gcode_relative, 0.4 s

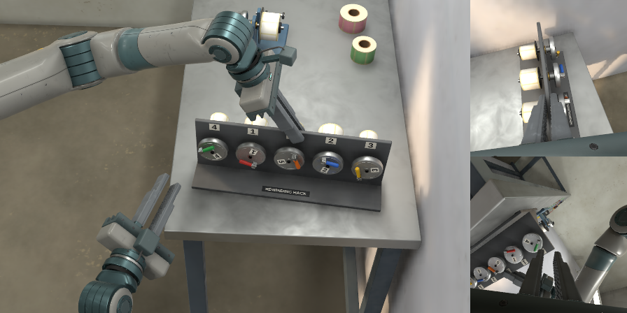R 511 356 963, 29 96 0, -71 22 67, 18. L 747 473 990, 50 -5 -86, -11 -99 -1, 8. Camera 671 -434 2028, -3 63 -78, 100 5 0

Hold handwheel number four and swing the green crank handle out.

T1 G91 G1 X-1.5 Y-0.3 Z0.7
T2 G91 G1 X-34.6 Y-34.5 Z0.6 A0.3 B-0.1 C-7.2 S0.5
